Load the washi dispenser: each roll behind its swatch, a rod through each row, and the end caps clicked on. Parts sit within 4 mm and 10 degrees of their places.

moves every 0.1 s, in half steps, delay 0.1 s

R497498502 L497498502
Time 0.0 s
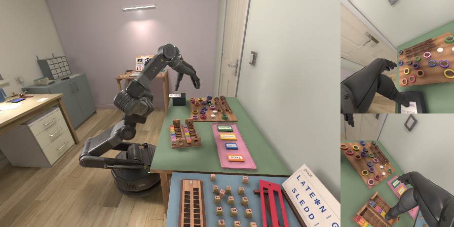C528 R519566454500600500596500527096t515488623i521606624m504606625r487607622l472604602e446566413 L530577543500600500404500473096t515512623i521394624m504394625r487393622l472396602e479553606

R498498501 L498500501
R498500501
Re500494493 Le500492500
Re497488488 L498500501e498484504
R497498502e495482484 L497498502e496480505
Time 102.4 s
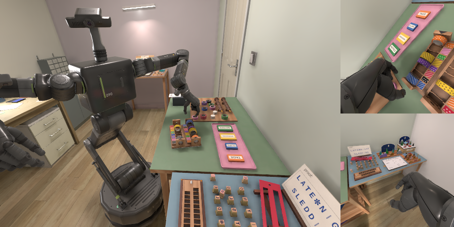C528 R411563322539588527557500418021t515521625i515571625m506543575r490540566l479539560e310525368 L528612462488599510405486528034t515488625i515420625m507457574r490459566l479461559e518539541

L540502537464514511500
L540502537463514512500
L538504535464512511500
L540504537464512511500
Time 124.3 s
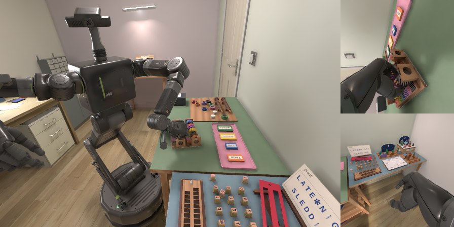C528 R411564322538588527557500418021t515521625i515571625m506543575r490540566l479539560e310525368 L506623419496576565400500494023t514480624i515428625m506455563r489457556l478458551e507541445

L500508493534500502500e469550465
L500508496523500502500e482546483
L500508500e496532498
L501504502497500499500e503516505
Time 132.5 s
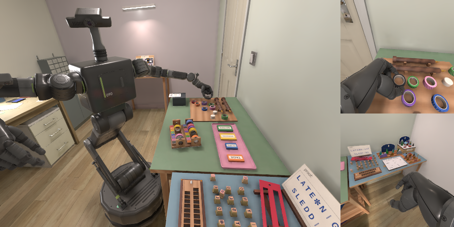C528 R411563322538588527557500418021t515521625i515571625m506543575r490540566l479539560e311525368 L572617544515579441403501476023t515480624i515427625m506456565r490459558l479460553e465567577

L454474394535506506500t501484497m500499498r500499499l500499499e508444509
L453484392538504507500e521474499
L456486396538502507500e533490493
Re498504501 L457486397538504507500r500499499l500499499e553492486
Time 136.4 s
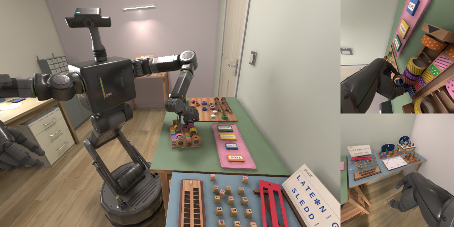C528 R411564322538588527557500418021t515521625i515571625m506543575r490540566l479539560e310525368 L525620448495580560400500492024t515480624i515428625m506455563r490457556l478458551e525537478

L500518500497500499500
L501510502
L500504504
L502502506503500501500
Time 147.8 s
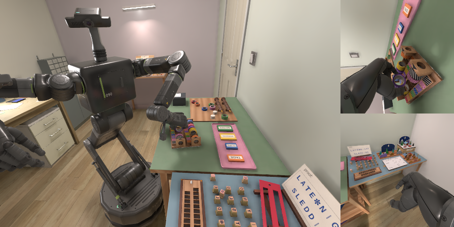C528 R411564322538588527557500418021t515521625i515572625m506543575r490540566l479539560e310525368 L506613423495577563400500493024t515481624i514428625m506455563r490458556l478458551e511532451

hold
hold
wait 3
L500498504
hold
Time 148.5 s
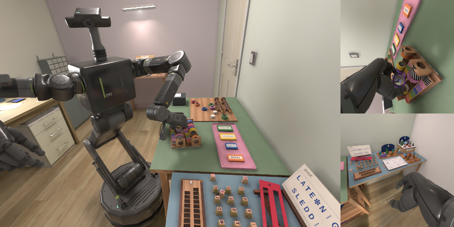C528 R411564322538588527557500418021t515521625i515572625m506543575r490540566l479539560e310525368 L506613423496577563400500493024t514481624i514428625m506455563r490457556l478458551e511532451

hold
hold
L501508502
L501520502500498500500
L500528500
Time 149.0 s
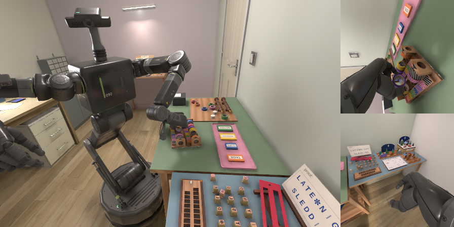C528 R411564322538588527557500418021t515521625i515572625m506543575r490540566l479539560e310525368 L506614424495577563400500493024t514481624i514428625m506455563r490457556l478458551e511533451

L500530500
L500530500
L500526500
L501518502
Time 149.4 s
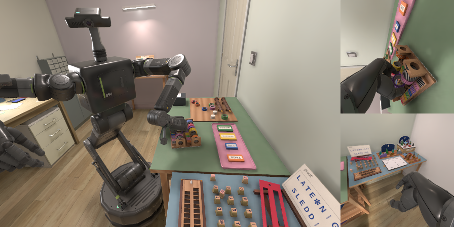C528 R411564322538588527557500418021t515521625i515572625m506543575r490540566l479539560e310525368 L506620423495577563400500492024t514481624i514428625m506455563r490457556l478458551e511538450

L501510502
L500504504
L502502506
L500502504507500500500
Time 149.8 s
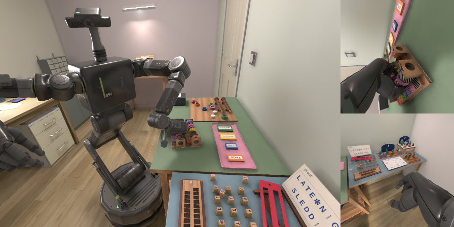C528 R411564322538588527557500418021t515521625i515572625m506543575r490540566l479539560e310525368 L506622423495577563400500492024t514481624i514428625m506455563r490457556l478458551e511539449

L500506500517500501500
L500508496527500502500
L501508494527500502500
L501506497518500503500
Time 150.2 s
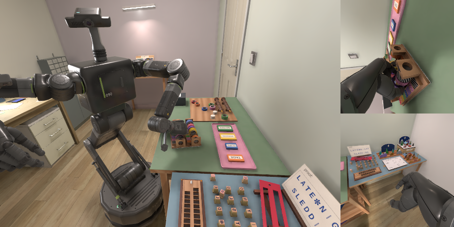C528 R411564322538588527557500418021t515521625i515572625m506543575r490540566l479539560e310525368 L506623423495570571400500492024t514481624i515428625m506455563r490457556l478458551e508542446

L502506499506500501500
L501506502497500499500
L501506502
L501504502497500499500
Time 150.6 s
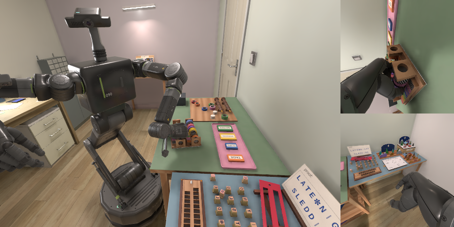C528 R411564322538588527557500418021t515521625i515572625m506543575r490540566l479539560e310525368 L506625423494565576400500492024t514481624i514428625m506455563r490457556l478458551e506545443

hold
hold
hold
Lt501491499i502508499
Lt501500500i500501500
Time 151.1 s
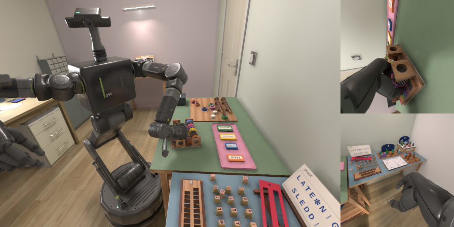C528 R411564322538588527557500418021t515521625i515572625m506543575r490540566l479539560e310525368 L506625423494566575400500492024t514481624i514428625m506455563r490457556l478458551e506545444

Lt500501500i500499500
Lt500502500i500499500
Lt500502500i500498500
Lt500502500i500498500
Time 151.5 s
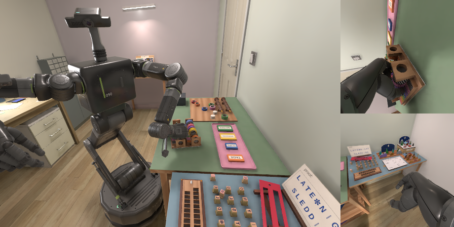C528 R411564322538588527557500418021t515521625i515572625m506543575r490540566l479539560e310525368 L506625423494566575400500492027t514483625i515426625m506455563r490457556l478458551e506545444

Lt500505500i500494500m500501504r500502503l500501503
Lm500502507r500503504
Lt501502500m500502507r500502507l501502506
Lm500500507l500501503
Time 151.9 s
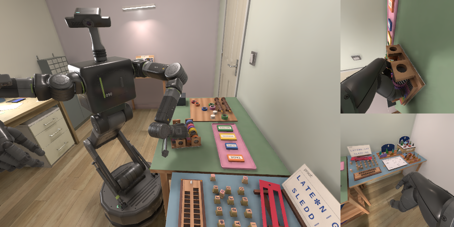C528 R411564322538588527557500418021t515521625i515572625m506543575r490540566l479539560e310525368 L506625423494566575400500492034t514487625i515420625m506456568r490459559l478459554e506545444

Lm500500505r500500504l500500503
Ll500500502
L499490503r500500502
L499474503r500500502
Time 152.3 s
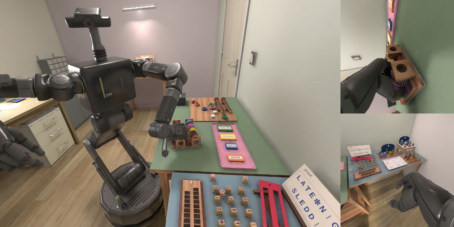C528 R411564322538588527557500418021t515521625i515572625m506543575r490540566l479539560e310525368 L506625423494566575400500492034t515487625i515420625m506457573r490460564l478460557e506545444

L505450511496502500500l500500501e512452516
L512428530489504502500
L522428557482506505500
L532452584471508506500l501501501
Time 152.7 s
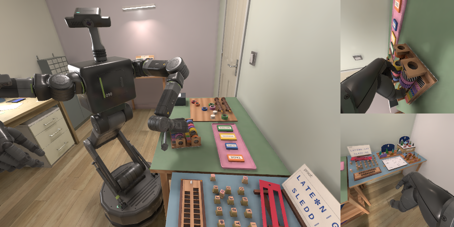C528 R411564322538588527557500418021t515521625i515572625m506543575r490540566l479539560e310525368 L507617425495568573400499494033t515487625i515420625m506457574r490460566l478460559e509537448

L537476600465510508500
L538490606463512509500
L537498604463512509500e545472665
L536498602461512510500e528482679
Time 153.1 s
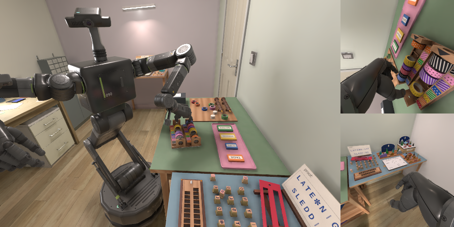C528 R411564322538588527557500418021t515521625i515572625m506543575r490540566l479539560e310525368 L514611443496583556400494502033t515487625i515420625m506457574r490460566l479461560e522526474

L534498599463512512500e508492693
L534498599464512511500
L533500593465510508500
L530500585468508506500e441550703
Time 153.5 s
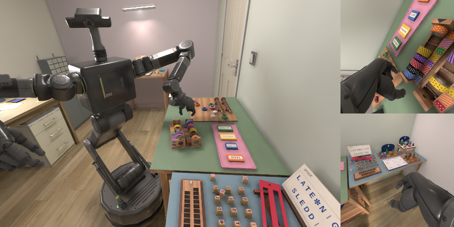C528 R411564322539588527557500418021t515521625i515572625m506543575r490540566l479539560e310525368 L522611464493595530402488514033t515487625i515420625m506457574r490460566l479461560e523526525

L527502577471508506500e418572684
L525502567472508508500e397602671
L523502563474508507500e382626647
L524502565475508506500e371616614
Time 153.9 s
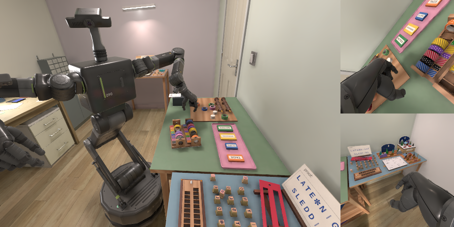C528 R411563322539588527557500418021t515521625i515572625m506543575r490540566l479539560e310525368 L526611477490599512403487522033t515487625i515420625m506457574r490460566l479461560e509539553

L529504576472508508500e357590595
L535504589468510509500e351566575
L539502596465510508500e362550554
L539502599462512507500e382540534
